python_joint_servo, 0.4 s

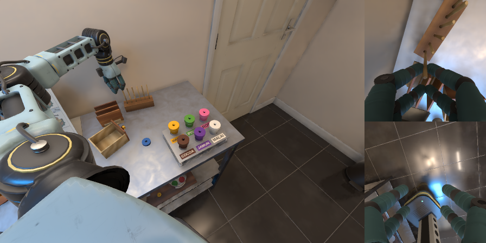R joints 77 73 -77 87 -94 90 -37, 479 -449 976, 0 -1 -100, -64 -77 1, 48, tips 19 -32 131, 19 32 132, -19 32 131, -19 -32 131. L joints 75 88 -75 71 -91 90 -111, 392 627 989, 1 0 -100, -7 -100 -1, 2, tips 19 9 130, 19 -9 131, -19 -6 130, -19 7 130. Torso joints 725. Base. Head 36 50. Camera 116 46 1421, 52 38 -77, 59 -81 0
right.servo_j([1.349, 1.281, -1.347, 1.524, -1.644, 1.578, -0.647])
right.gripper.move(0.048)
right.move_thumb(0.019, -0.032, 0.131)
right.move_index(0.019, 0.032, 0.132)
right.move_middle(-0.019, 0.032, 0.131)
right.move_ring(-0.019, -0.032, 0.131)
left.servo_j([1.306, 1.541, -1.304, 1.244, -1.582, 1.562, -1.943])
left.gripper.move(0.002)
left.move_thumb(0.019, 0.009, 0.130)
left.move_index(0.019, -0.009, 0.131)
left.move_middle(-0.019, -0.006, 0.130)
left.move_ring(-0.019, 0.007, 0.130)
torso.move(0.725)
base.move(0.000, 0.000, 0.000)
head.move(0.626, 0.871)

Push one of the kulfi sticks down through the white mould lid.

right.servo_j([1.349, 1.280, -1.347, 1.522, -1.644, 1.577, -0.647])
right.move_middle(-0.019, 0.032, 0.132)
left.servo_j([1.337, 1.640, -1.235, 1.621, -1.554, 1.667, -1.662])
left.gripper.move(0.000)
left.move_thumb(0.019, 0.006, 0.129)
left.move_index(0.019, -0.004, 0.129)
left.move_middle(-0.019, -0.002, 0.129)
left.move_ring(-0.019, 0.003, 0.129)
